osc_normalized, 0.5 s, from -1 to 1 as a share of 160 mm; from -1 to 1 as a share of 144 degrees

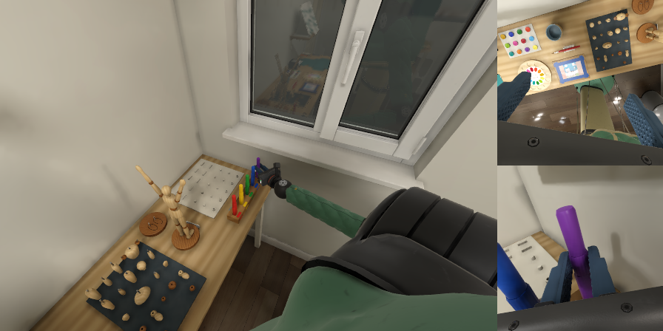R 724 -562 890, 99 -9 -14, -9 -100 0, 20. L 563 308 1551, 0 0 -100, 0 -100 0, 110. Base. Head -37 43. Camera 125 -50 1652, 58 -43 -69, -60 -80 0

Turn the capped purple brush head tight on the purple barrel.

[-0.001, 0.002, -0.002, -0.001, 0.000, -0.039, 0.37, 0.001, 0.003, -0.001, 0.000, 0.000, 0.000, -1.00, 0.000, 0.000, 0.000, 0.000, 0.000]
